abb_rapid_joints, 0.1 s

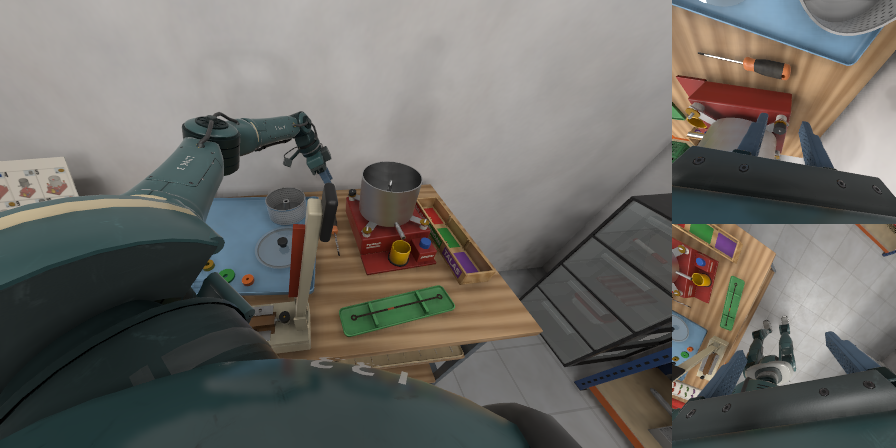R joints 157 35 -121 89 -39 105 -134, 369 -192 1387, 0 0 -100, 0 -100 0, 110. L joints 88 53 -105 40 -55 67 114, 594 494 1005, 29 -29 -91, 71 70 0, 44. Torso joints 488. Base. Head 39 43. Camera 93 53 1422, 57 47 -68, 63 -77 0
T_ROB_R: MoveAbsJ [157.0,34.6,-120.9,89.4,-38.7,104.8,-133.7], vmax, fine, tool0;
T_ROB_R: g_MoveTo 110.0;
T_ROB_L: MoveAbsJ [88.1,52.9,-105.4,40.1,-55.0,66.7,113.7], vmax, fine, tool0;
T_ROB_L: g_MoveTo 44.5;
Set_torso [488.4];
Set_base [0.0,0.0,0.0];
Set_head [39.4,42.8];

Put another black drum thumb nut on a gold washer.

T_ROB_R: MoveAbsJ [157.0,34.6,-120.9,89.2,-38.6,105.0,-133.8], vmax, fine, tool0;
T_ROB_L: MoveAbsJ [89.6,56.1,-110.4,40.7,-55.7,71.2,104.1], vmax, fine, tool0;
Set_torso [487.3];
Set_base [0.0,0.1,0.0];
